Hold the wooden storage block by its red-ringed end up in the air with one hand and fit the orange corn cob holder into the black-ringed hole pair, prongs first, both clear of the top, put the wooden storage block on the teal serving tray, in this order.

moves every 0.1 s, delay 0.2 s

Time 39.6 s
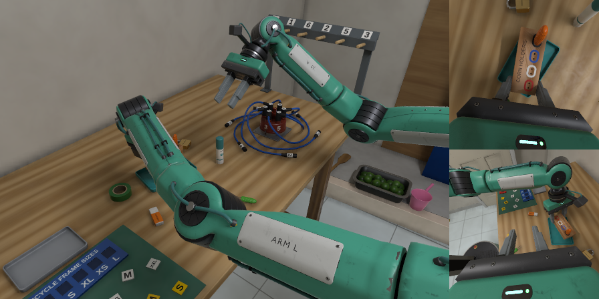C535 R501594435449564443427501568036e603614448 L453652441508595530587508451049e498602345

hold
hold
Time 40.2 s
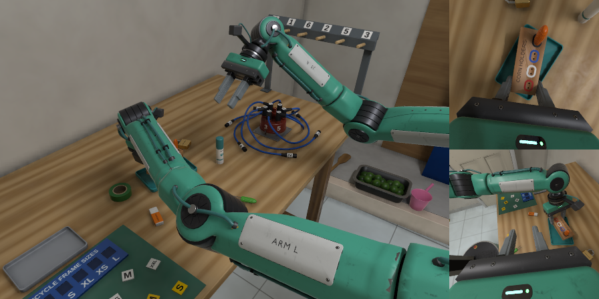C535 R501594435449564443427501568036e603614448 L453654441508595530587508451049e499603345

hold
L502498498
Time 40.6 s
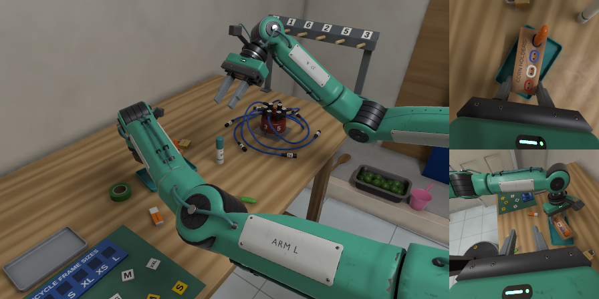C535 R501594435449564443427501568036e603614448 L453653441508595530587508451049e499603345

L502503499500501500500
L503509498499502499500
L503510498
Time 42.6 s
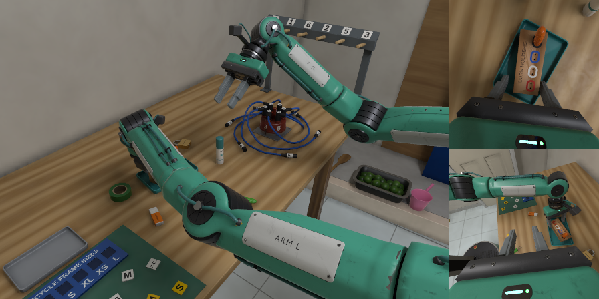C535 R501594435449564443427501568036e603614448 L454659441510595528586507449067e500603347

L500461492
L500458492
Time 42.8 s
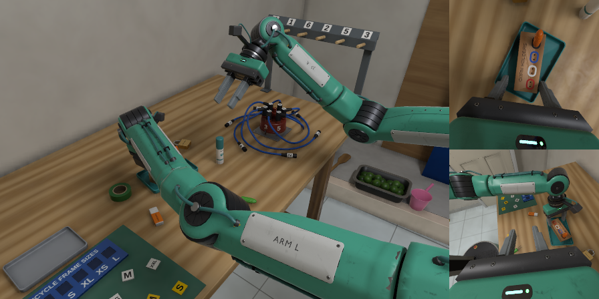C535 R501594435449564443427501568036e603614448 L453654440509595528586507449067e498601345

L500460492
L501468493
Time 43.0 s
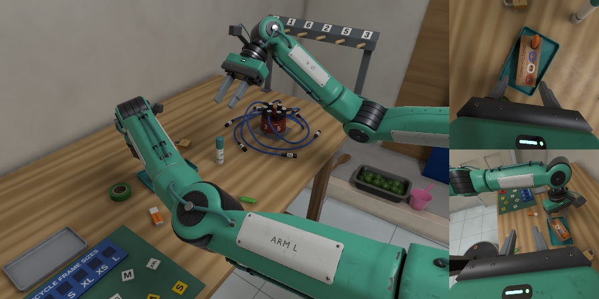C535 R501594435449564443427501568036e603614448 L453645439509595529586507449067e495599342

L501477495
L501488497
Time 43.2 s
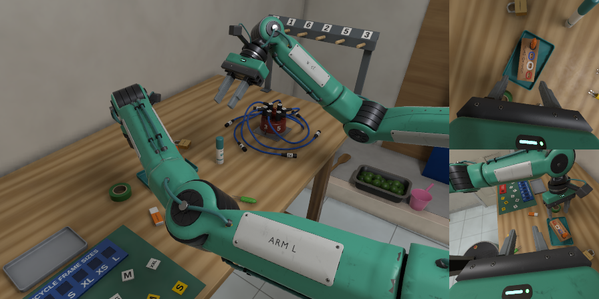C535 R501594435449564443427501568036e603614448 L453637437509595529586507449067e494596341

L501495498
hold
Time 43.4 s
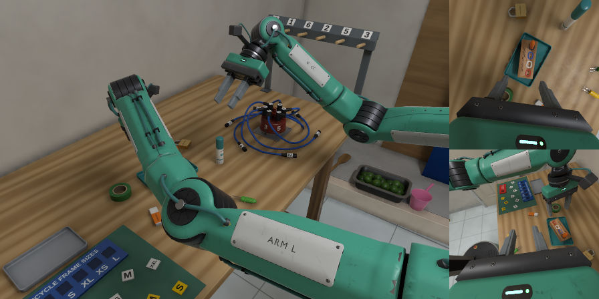C535 R501594435449564443427501568036e603614448 L452633437509595529586507449067e494595341

hold
hold
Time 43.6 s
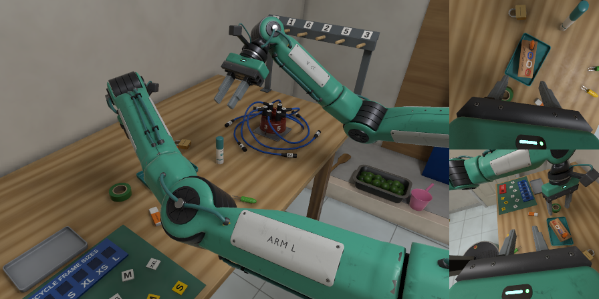C535 R501594435449564443427501568036e602614448 L452633436509595528586507449067e494595341

hold
L501500499
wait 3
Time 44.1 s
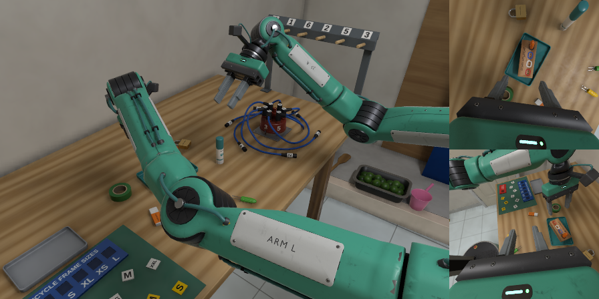C535 R501594435449564443427501568036e602614448 L452633436509595528586507449067e494595341

hold
hold
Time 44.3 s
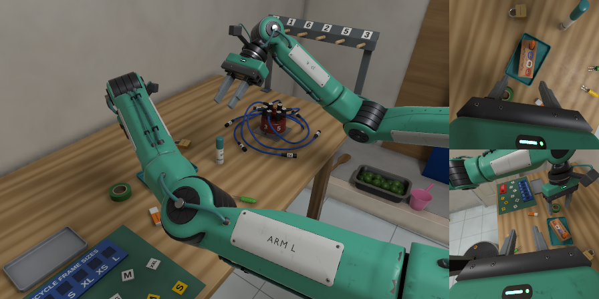C535 R501594435449564443427501568036e602614448 L452633436509595528586507449067e494595341

hold
hold
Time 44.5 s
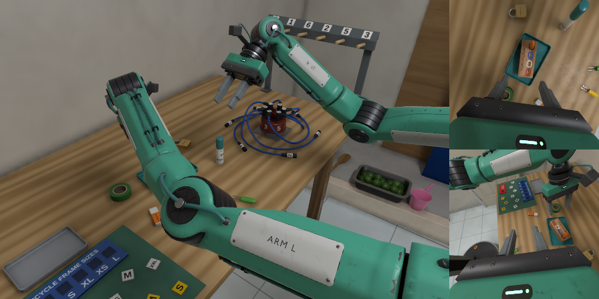C535 R501594435449564443427501568036e602614448 L452633436509595528586507449067e494595341

hold
hold
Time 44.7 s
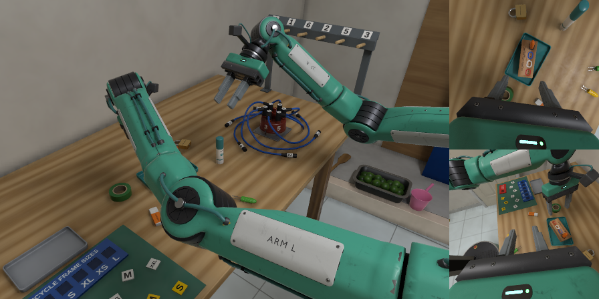C535 R501594435449564443427501568036e603614448 L452633436509595528586507449067e494595341

hold
hold
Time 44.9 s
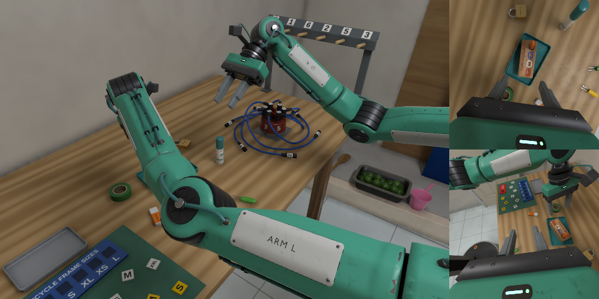C535 R501594435449564443427501568036e603614448 L452633436509595528586507449067e494595341

done
